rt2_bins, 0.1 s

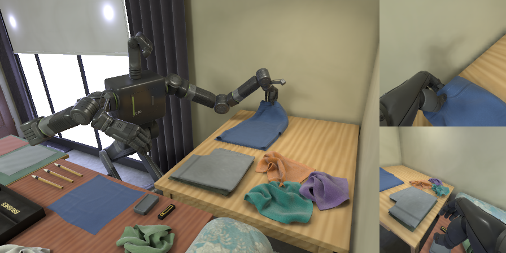R 531 -263 992, -7 42 -90, 88 44 14, 45, tips 15 17 124, 21 77 125, 4 77 125, -13 77 122, -28 79 109. L 453 666 884, -1 7 -100, 20 -98 -7, 0, tips 16 -48 121, 22 -61 127, 4 -57 126, -13 -50 122, -28 -51 109. Base. Camera 1296 -636 1413, -72 57 -40, 64 77 -7

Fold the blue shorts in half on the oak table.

0 128 128 128 128 128 128 135 128 128 128 128 128 128 128 128 128 128 128 128 128 128 128 128 128 128 128 128 128 255 128 128 128 128 128 128 128 128 128 128 128 128 128 128 128 128 128 128
